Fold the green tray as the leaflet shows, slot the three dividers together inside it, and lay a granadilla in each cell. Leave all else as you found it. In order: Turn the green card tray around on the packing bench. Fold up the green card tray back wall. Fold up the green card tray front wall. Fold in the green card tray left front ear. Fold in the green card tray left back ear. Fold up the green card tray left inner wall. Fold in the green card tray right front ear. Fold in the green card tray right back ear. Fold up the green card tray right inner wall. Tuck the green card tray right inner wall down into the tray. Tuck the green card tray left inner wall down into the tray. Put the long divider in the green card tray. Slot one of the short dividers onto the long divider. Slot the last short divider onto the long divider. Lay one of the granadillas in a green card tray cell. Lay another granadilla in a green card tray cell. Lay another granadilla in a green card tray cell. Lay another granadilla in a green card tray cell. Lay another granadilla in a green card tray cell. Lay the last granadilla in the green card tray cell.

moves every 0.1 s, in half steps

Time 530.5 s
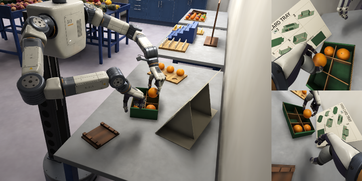C530 R503657481500600500585500553060t515509624i523584625m506584625r490541566l478539560e407610439 L533664539486598489439500579034t515487624i515420625m506455563r490457556l478459551e501608643

hold
hold
hold
hold
hold
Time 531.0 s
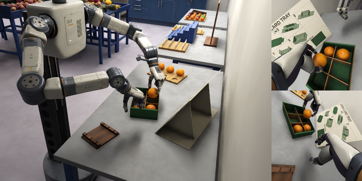C530 R503657482500600500585500553060t515509624i523584625m506584625r490541566l478539560e407610439 L533664539487598489438500579034t515487624i515420625m506455563r490457556l478459551e501609643

L502512502
L502526502
L502542502
L500552500
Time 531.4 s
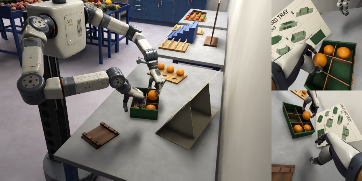C530 R503657482500600500585500553060t515509624i523584625m506584625r490541566l478539560e407610439 L533670539487598489439500579034t515487624i515420625m506455563r490457556l478459551e500610642

L500558500e493518491
L498554500
L500542500
L500530500
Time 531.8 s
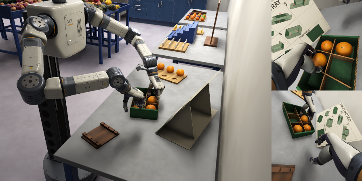C530 R503657482500600500585500553060t515509624i523584625m506584625r490541566l478539560e407610439 L533679539487598489439500579034t515487624i515421625m506455563r490457556l478459551e498614640

L500518500
L500514502
hold
hold
